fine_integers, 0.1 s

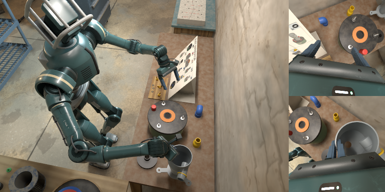R 617 -299 252, 35 44 -83, 78 -62 -1, 6. L 558 119 249, 42 -31 -85, -60 -80 0, 100. Base. Camera 582 -741 1198, -14 60 -78, 98 20 -1
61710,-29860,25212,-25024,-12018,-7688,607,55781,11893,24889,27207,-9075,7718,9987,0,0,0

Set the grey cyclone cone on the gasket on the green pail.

60102,-30558,29102,-26050,-10421,-8108,14,55776,11904,24875,27210,-9074,7723,9987,-4,6,2
